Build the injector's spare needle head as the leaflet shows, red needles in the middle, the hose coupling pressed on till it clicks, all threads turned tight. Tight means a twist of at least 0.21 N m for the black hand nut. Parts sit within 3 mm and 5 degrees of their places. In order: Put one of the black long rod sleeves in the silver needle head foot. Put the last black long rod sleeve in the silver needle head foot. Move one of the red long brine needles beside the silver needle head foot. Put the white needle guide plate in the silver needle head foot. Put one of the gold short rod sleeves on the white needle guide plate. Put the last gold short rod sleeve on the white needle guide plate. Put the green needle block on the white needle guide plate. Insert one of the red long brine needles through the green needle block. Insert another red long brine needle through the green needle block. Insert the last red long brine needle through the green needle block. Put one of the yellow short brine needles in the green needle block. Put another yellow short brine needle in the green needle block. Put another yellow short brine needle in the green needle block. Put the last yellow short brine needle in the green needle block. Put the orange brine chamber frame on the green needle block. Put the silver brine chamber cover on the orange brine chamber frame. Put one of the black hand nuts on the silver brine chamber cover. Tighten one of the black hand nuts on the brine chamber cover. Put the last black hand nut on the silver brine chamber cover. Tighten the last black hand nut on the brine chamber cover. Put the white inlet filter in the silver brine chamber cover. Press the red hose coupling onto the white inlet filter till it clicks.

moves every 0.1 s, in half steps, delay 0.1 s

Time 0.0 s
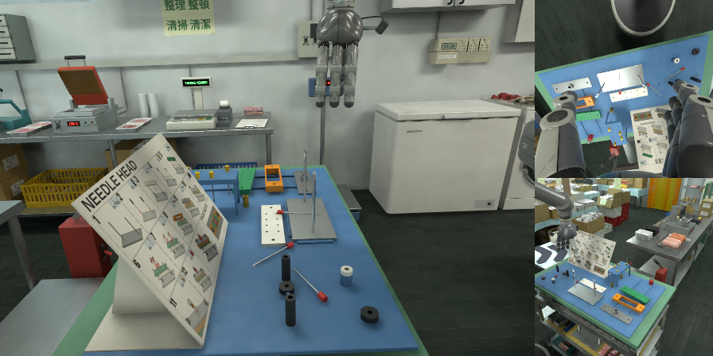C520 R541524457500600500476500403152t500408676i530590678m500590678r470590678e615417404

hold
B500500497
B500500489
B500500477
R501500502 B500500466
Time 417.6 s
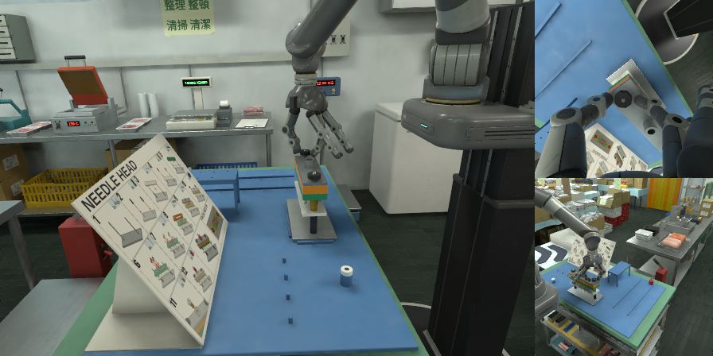C520 R525566486500600500580500440035t500470676i530621660m500528678r470620661e578437428

R501498502500404500500i500501499r500503497
R501500502500398500500
R501500502500398500500
R498500501500398500500
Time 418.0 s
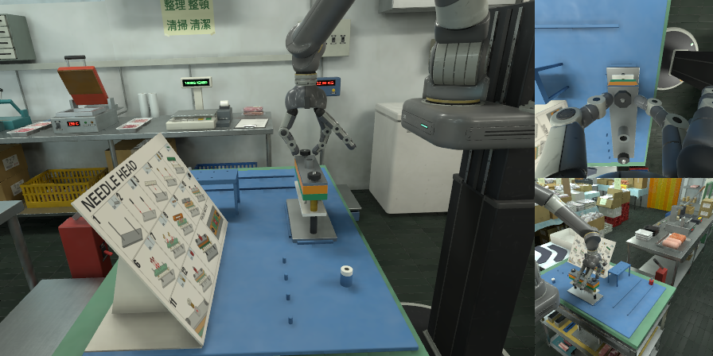C520 R525565486501600500600499506035t500470676i530624658m500528678r470624658e579432434

R498500501500396500500
R498500501500394500500e508480533
R500498500498392501500
R500498500498392501500
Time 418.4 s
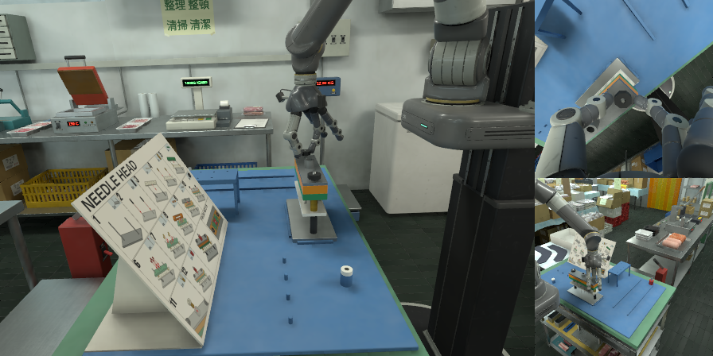C520 R525566487500600500565499576035t500470676i530624657m500528678r470624657e580428442

R501500502501392502500
R500500500501392502500
R499500498500392500500
R498500501500392500500e501490531
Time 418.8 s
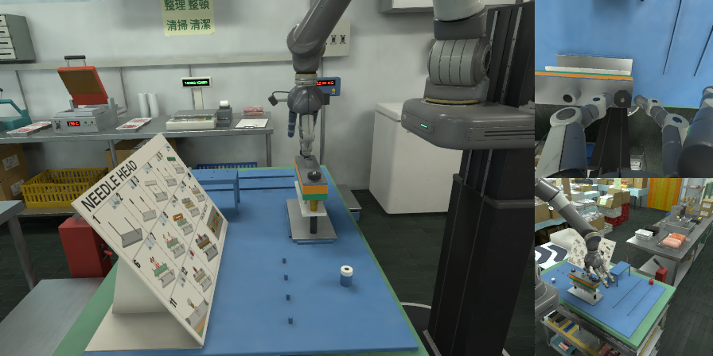C520 R525565487499600500487500599035t500470676i530624657m500528678r470624657e582423452

R498500501500392500500
R499500498500402500500
R500498500500442500500
R500498500500482500500
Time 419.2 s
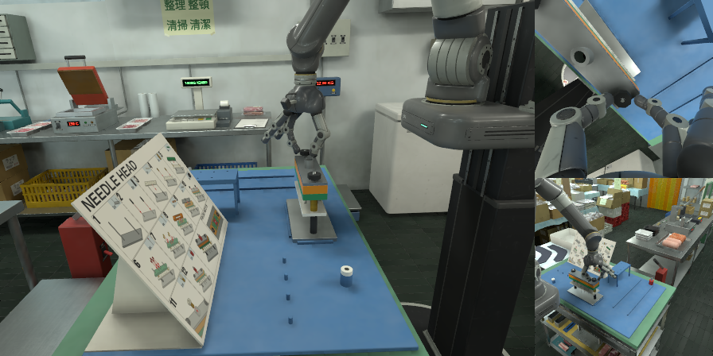C520 R524566486500600500419500559035t500470676i530624657m500528678r470624657e582421459

hold
hold
Rt500506500m500495500
R501502502499504498500
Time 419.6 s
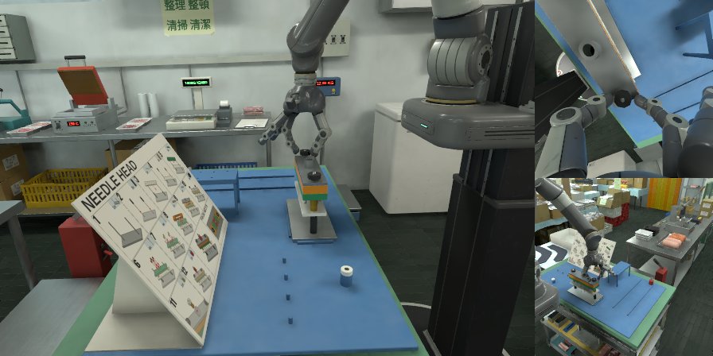C520 R524565486500600500415500552035t500470676i530624657m500528678r470624657e583421459

R500502500499510498500t500506500m500495500
R498500501500522500500t500499500m500495500
R498500501500540500500t500503499m500498499
R500500500500558500500t500507498i500497502m500494498r500497502
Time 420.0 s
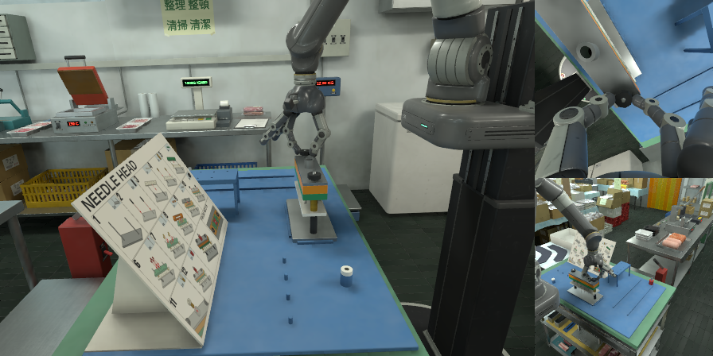C520 R525565487500600500420500560027t500473677i530624657m500523678r470624657e582421459

R500500500502582499500t500511497i500493506m500490496r500493506
R500500500500602500500t500511497i500492506m500488496r500492506e496512462
R501500502500608500500i500492506r500492506
R501500502500608500500i500492506r500492506
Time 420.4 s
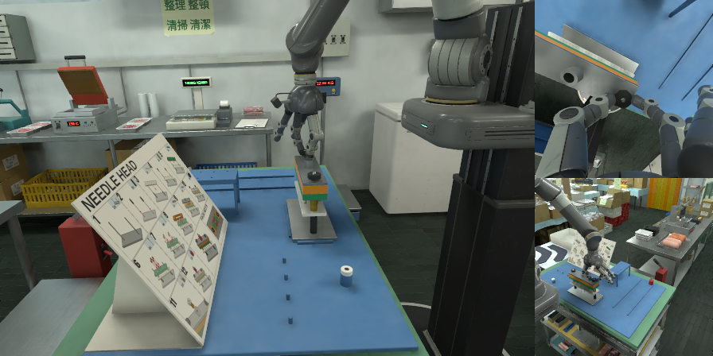C520 R525566486500600499468501595025t500474676i530619662m500522678r470618662e581423453

R501500502500610500500i500492505r500492505
R501500502500610500500i500492505r500492505
R500500500502608499500i500492505r500492505
R500500500502606499500i500492505r500492505
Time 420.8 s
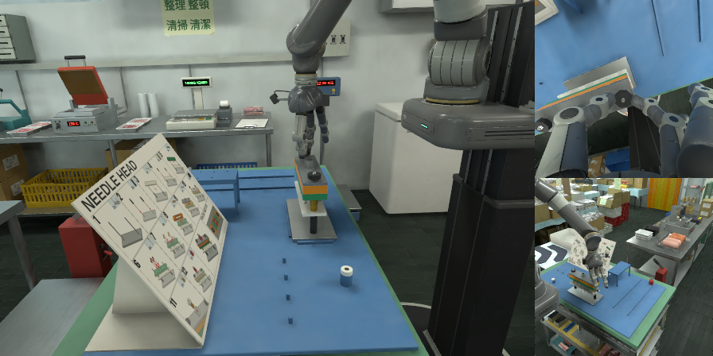C520 R525566486500600499549501587025t500474676i530608669m500522678r470608669e581426445

R501500502500604500500i500492505r500492505
R501500502500604500500i500491504r500491504
R500500500500604500500
R500500500500602500500e494526458
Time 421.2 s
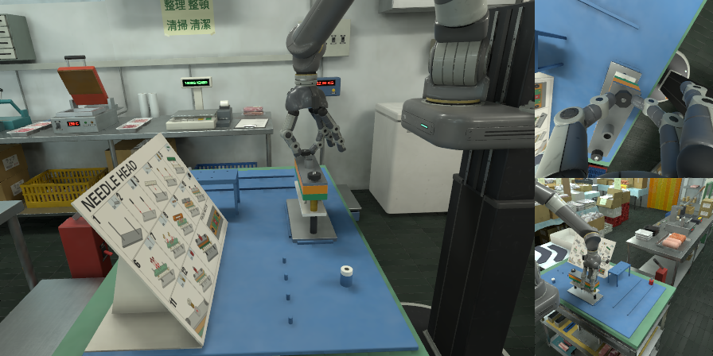C520 R525566486500600500597500524025t500474676i530599674m500522678r470599674e579431436

R500500500500600500500
R500500500500598500500
R500500500500598500500
R500500500500570500500
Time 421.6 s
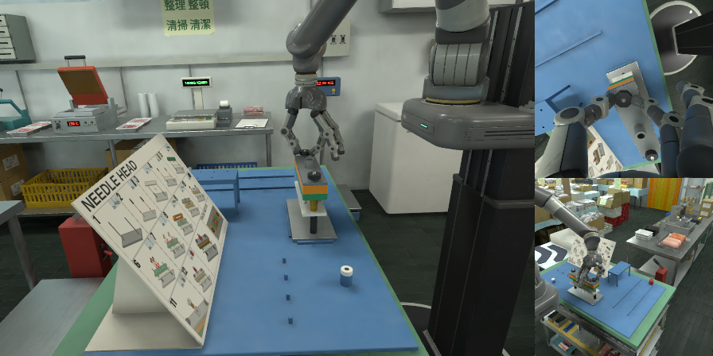C520 R525566486499600500586501450025t500475676i530595676m500522678r470595676e578436428

R500500500500528500500
hold
Rt500507497i500499501m500491497r500499501
Rt500504498i500500501m500494498r500500501
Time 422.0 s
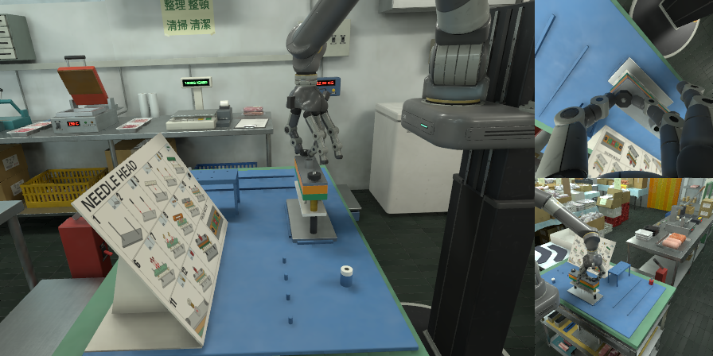C520 R525566486499600500566501425025t500475676i530595676m500522678r470595676e578438426

Rt500502499i500500501m500497499r500500501
Rt500500501i500500499m500500501r500500499
Rt500499500m500501500
Rt500497500i500500499m500503500r500500499
Rt500496499m500504499
